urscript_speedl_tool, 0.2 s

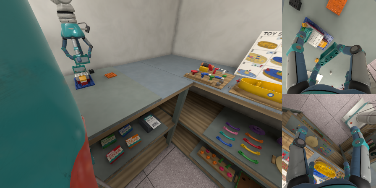R 521 -25 -135, 0 100 0, -61 0 79, 126, tips 0 -73 123, 72 0 123, 0 72 123, -72 0 123. L -288 106 473, 0 100 2, 91 -1 42, 57, tips 0 35 122, 76 0 121, 0 -35 122, -85 0 118. Base. Head 52 34. Camera 275, 0 57 82, 100 0 0

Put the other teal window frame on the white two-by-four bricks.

speedl(in_tool([0.000, 0.000, 0.000, 0.00, 0.00, 0.00]), a=5) # right
rq_move(0) # right
set_thumb([0.000, 0.000, 0.000]) # right
set_index([0.000, 0.000, 0.000]) # right
set_middle([0.000, 0.000, 0.000]) # right
set_ring([0.000, 0.000, 0.000]) # right
speedl(in_tool([0.101, -0.106, 0.021, 0.01, 0.00, -0.44]), a=5) # left
rq_move(170) # left
set_thumb([0.000, 0.000, 0.000]) # left
set_index([0.000, 0.000, 0.000]) # left
set_middle([0.000, 0.000, 0.000]) # left
set_ring([0.000, 0.000, 0.000]) # left
set_base([0.000, 0.000, 0.00])
set_head([0.00, 0.00])
